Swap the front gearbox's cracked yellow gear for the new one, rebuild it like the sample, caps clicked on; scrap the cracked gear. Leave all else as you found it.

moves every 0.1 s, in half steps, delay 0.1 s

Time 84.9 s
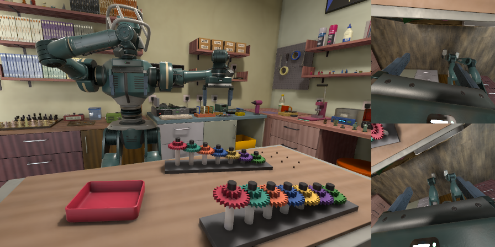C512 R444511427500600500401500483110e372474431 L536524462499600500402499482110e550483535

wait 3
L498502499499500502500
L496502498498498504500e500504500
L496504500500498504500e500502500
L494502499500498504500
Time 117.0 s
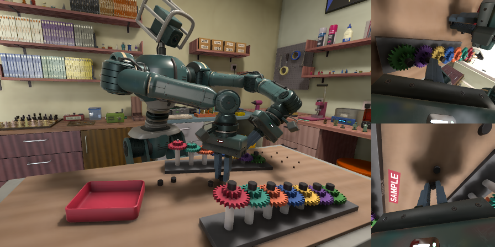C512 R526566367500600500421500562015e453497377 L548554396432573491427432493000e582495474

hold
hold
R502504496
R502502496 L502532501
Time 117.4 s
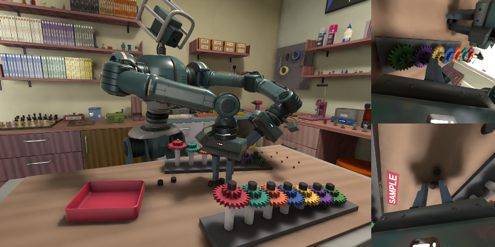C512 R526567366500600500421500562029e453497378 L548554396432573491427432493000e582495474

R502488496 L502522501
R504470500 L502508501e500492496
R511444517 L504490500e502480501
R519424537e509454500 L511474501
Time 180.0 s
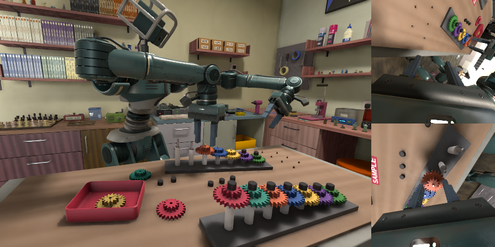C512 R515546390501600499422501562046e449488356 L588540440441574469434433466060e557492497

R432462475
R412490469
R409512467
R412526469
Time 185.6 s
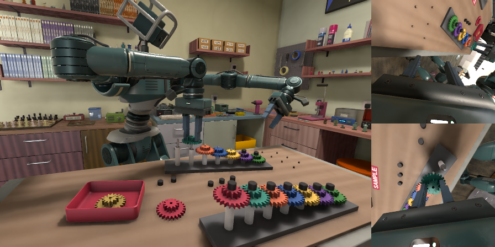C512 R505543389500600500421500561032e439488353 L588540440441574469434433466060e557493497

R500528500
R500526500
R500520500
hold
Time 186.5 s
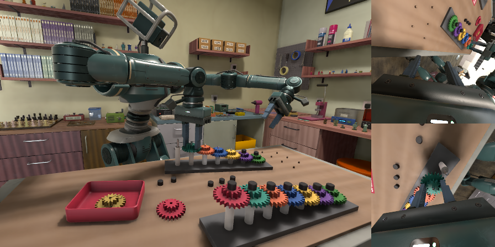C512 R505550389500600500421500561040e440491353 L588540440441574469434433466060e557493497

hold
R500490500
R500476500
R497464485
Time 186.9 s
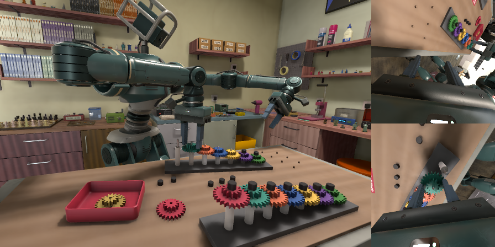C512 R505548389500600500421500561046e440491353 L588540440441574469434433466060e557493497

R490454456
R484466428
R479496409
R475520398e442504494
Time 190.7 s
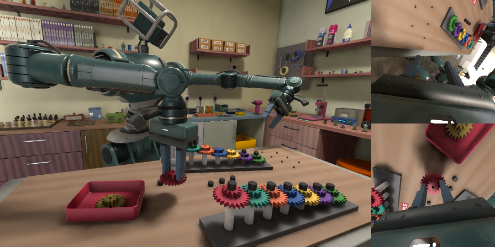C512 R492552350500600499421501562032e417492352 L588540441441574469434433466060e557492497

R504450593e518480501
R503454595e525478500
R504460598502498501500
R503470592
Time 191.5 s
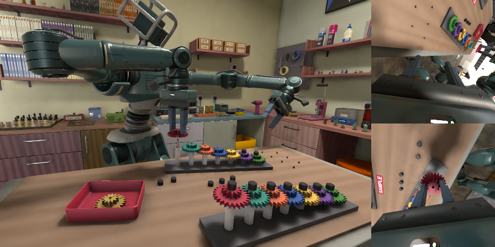C512 R494538387500600500421500562032e428487352 L588540441441574469434433466060e557492497

hold
R500500500
hold
R500504500
R500510500
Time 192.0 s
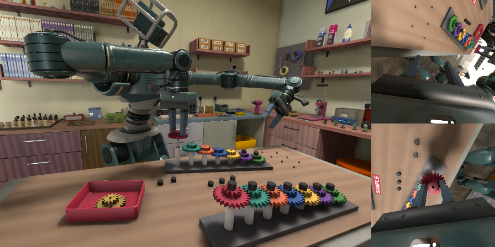C512 R494539388500600500421500562032e428487352 L588540440441574469434433466060e557492497

R500516500
R500518500500502500500
R500520500
R501528498
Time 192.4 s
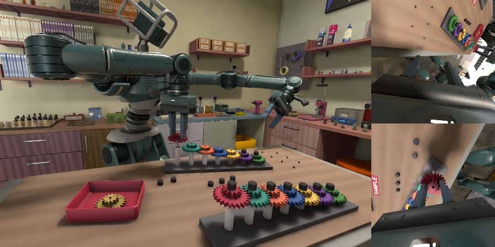C512 R494541388500600500422500562032e428488352 L588540440441574469434433466060e557492497

R500528500
R500522500
R500514500
R501506498
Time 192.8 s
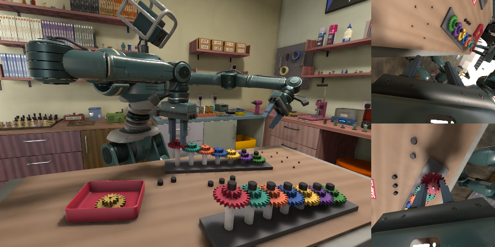C512 R494547388500600500422500562032e428491352 L588540440441574469434433466060e557492497

hold
hold
hold
R500502500500500500514
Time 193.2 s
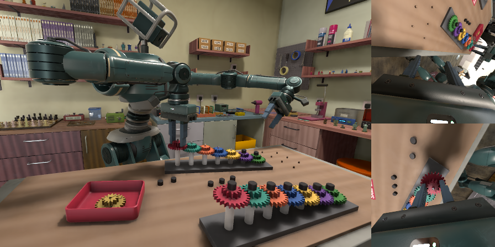C512 R494548388500600500422500562032e428491352 L588540441441574469434433466060e557492497

hold
hold
hold
R500492500
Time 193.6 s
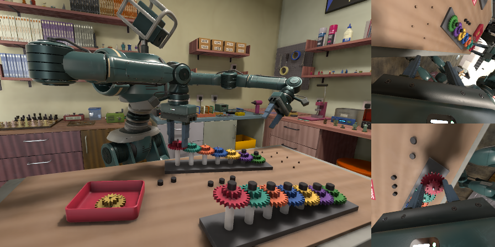C512 R494548388500600500422500562046e428491352 L588540440441574469434433466060e557492497

R500480500
R514466494500500500483
R536458483
R563468472e545478506
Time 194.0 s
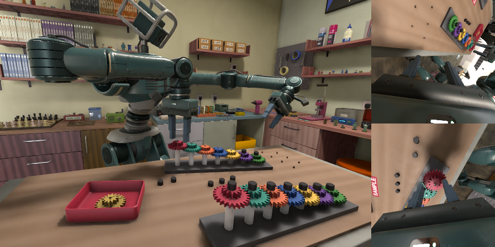C512 R496542387500600500422500562046e429489352 L588540440441574469434433466060e557492497

R582490465
R592510461
R592524461498498499500
R589536462
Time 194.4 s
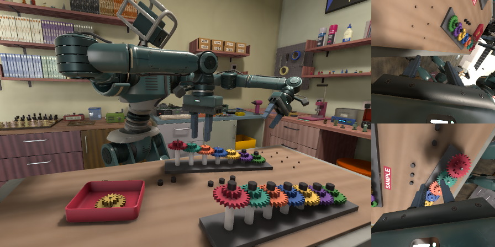C512 R513541380499600501422499562030e441487354 L588540440441574469434433466060e557493497

R586548462
R573562466
R558570472
R539566482
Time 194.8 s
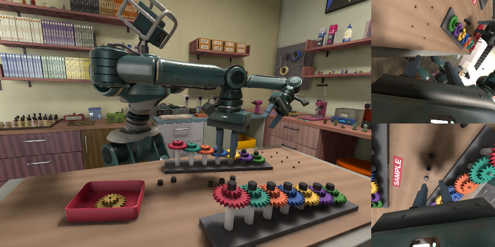C512 R530552372499600501421499562029e456492359 L588540440441574469434433466060e557492497

R520550493
R508530498
R503512499
R500504500
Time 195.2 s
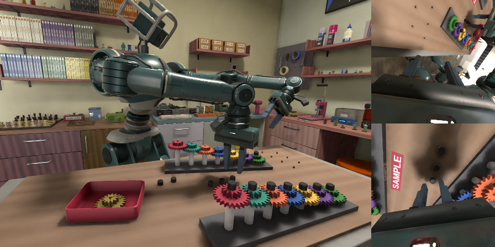C512 R535561370499600500421499562029e461497362 L588540440441574469434433466060e557493497

hold
hold
R498514499
R499526497
R499532497
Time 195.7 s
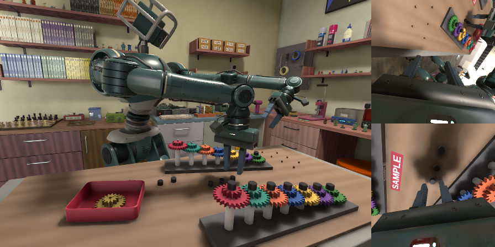C512 R534562370500600500421500562029e461498362 L588540440441574469434433466060e557493497

R500528500
R500518500
hold
R500500500
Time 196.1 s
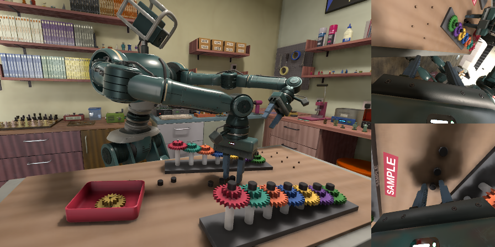C512 R534568370500600500421500562029e461500363 L588540440441574469434433466060e557493497

R500500500500500500471
hold
hold
hold
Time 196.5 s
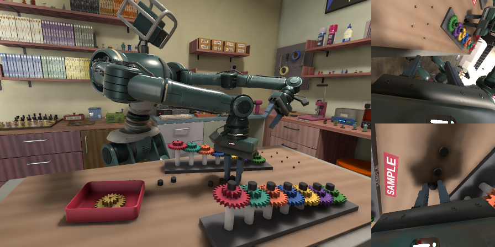C512 R534568370500600500421500562016e461500363 L588540440441574469434433466060e557493497

hold
hold
R500498500
R500488500
R501472503
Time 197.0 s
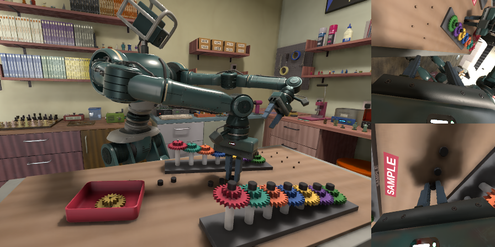C512 R534568370499600500421500561015e461500363 L588540440441574469434433466060e557493497

R501452514
R505436532
R509432555
R511440572
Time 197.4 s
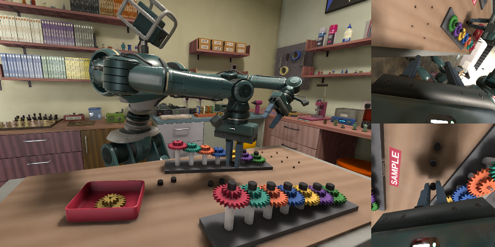C512 R535556375500600500421500562015e461496362 L588540440441574469434433466060e557493497

R513454577
R514466576
R509488555e525486516
R505506532
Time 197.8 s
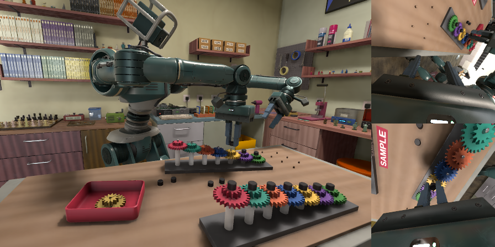C512 R538547392500600500421500562015e468490366 L588540441441574469434433466060e557492497

R502508513
R501506503
hold
hold
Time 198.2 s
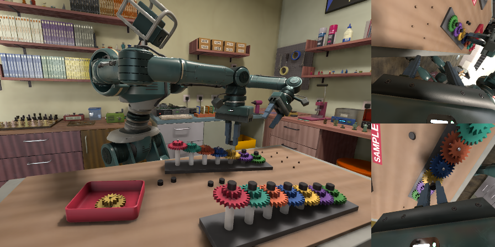C512 R539549394500600500421500562015e469491367 L588540440441574469434433466060e557492497

R499510497
R499518497
R499520497
R500518500
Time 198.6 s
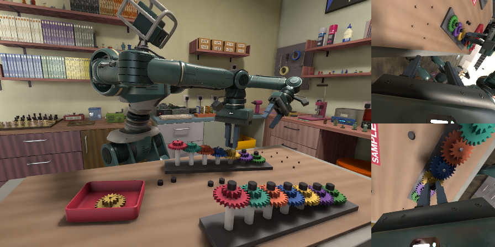C512 R538551393500600500421500562015e469492367 L588540440441574469434433466060e557492497

R500524500
R500532500
R500534500
R500544500
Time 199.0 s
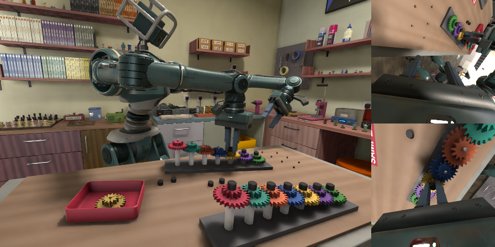C512 R539554393501600500421501562015e469493367 L588540441441574469434433466060e557492497

R500546500
R498544499
R498532499
R498520499
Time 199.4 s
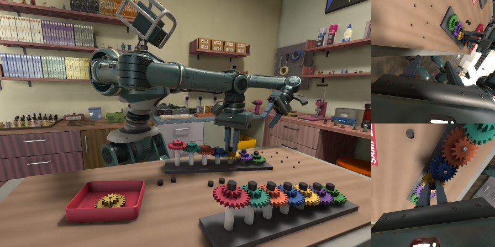C512 R539554393501600500421501562015e469494367 L588540441441574469434433466060e557492497

R500506500
R500496500
R500492500
hold
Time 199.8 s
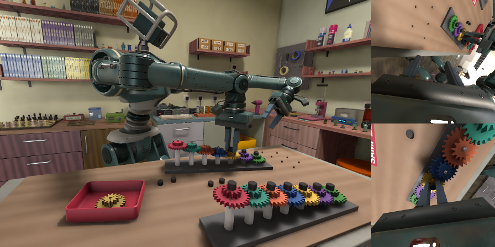C512 R539554393500600500421500562015e469493367 L588540440441574469434433466060e557493497

hold
R500492500500500500514
hold
hold
R498502499500500500500
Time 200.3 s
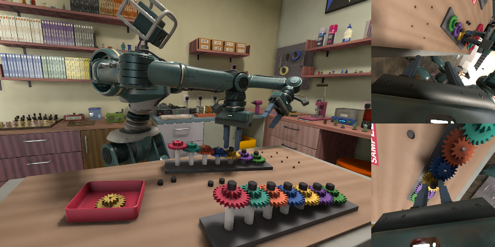C512 R539553393500600500421500562029e469493367 L588540440441574469434433466060e557492497

R500496500
R500482500
R492474482
R476478451
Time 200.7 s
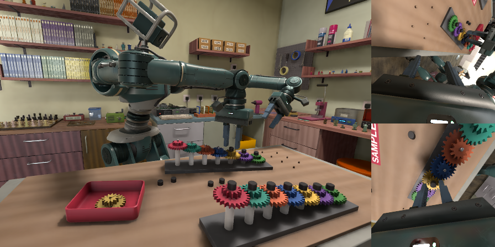C512 R538549392500600500421500561029e468491366 L588540441441574469434433466060e557492497

R466496427
R461520416
R462542418
R466552425
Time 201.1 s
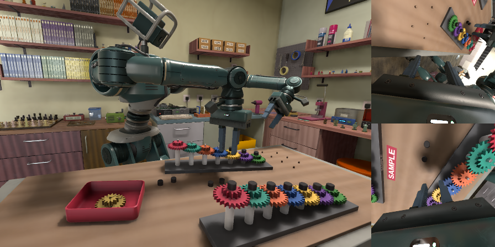C512 R530552375500600500421500562029e457493360 L588540440441574469434433466060e557492497

R471550439
R484538466
R494524486
R498510495
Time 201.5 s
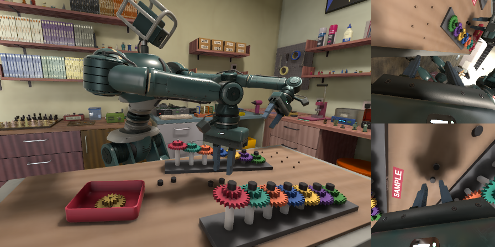C512 R526561366500600500421500562029e452496358 L588540440441574469434433466060e557492497

hold
hold
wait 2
R501514503
R501526503
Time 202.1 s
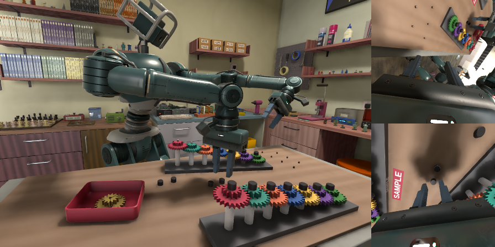C512 R526561366500600500421500562029e452497358 L588540440441574469434433466060e557492497

R499532502
R500528500
R498518499
hold
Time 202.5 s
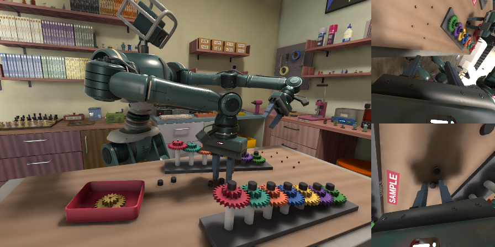C512 R526567366500600500421500561029e453499358 L588540440441574469434433466060e557492497

R500500500
R500500500500500500471
hold
hold
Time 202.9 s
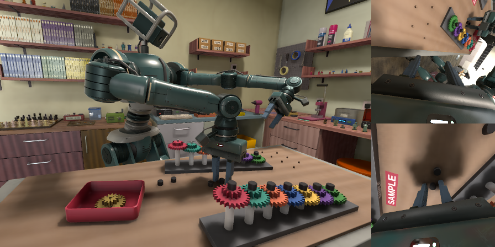C512 R526568366500600500421500561023e453500358 L588540440441574469434433466060e557492497

hold
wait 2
R500498500
R500486500
R501472503
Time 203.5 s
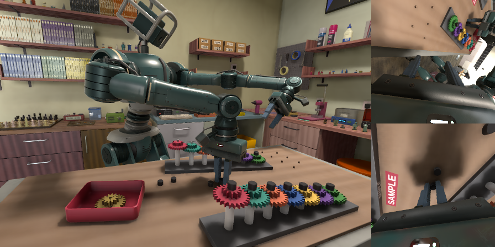C512 R526568366500600500421500561015e453499358 L588540440441574469434433466060e557492497

R501452519
R501436537
R503434558
R504442577
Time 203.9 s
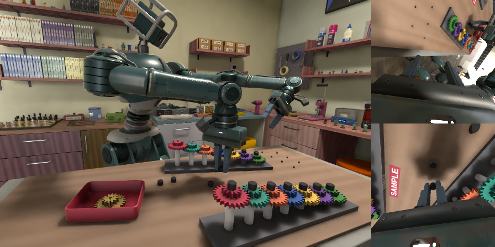C512 R526558370500600500421500562015e452495358 L588540440441574469434433466060e557492497

R506452582e527472510
R505462580
R503480558
R502492538
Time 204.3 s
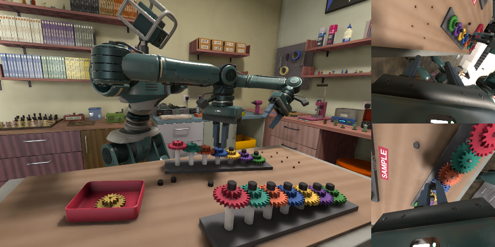C512 R527547387500600500421500562015e457490360 L588540441441574469434433466060e557493497

R500500516
hold
R500500500
hold
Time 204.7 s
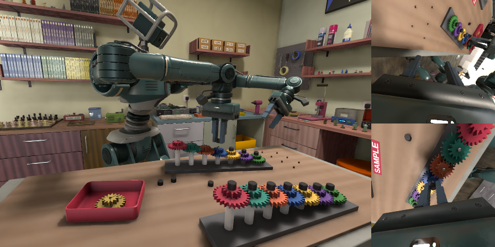C512 R527546392500600500421500562015e459490361 L588540440441574469434433466060e557493497

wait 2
R502510501
R502520501
R502522501
R500520500
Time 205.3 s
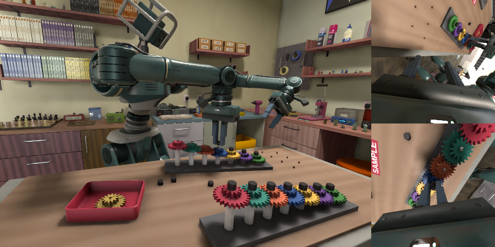C512 R528549392500600500421500562015e460491361 L588540440441574469434433466060e557493497

R500524500
R500536500
R500546500
R500542500
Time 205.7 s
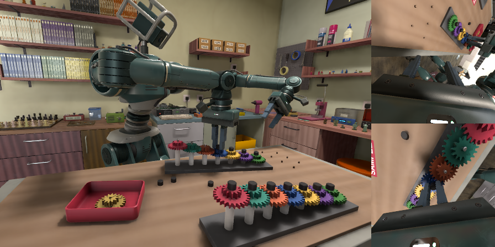C512 R527552392500600500421500562015e460492361 L588540441441574469434433466060e557493497

R500544500
hold
R500532500
R500520500
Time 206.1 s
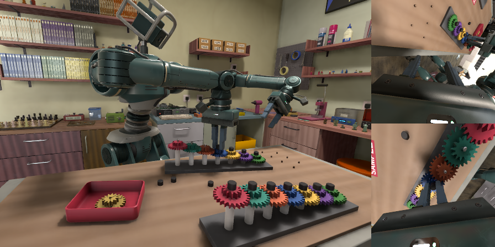C512 R527552392501600499421501562015e460492361 L588540441441574469434433466060e557493497

R500506500
R502494501
R502492501
hold
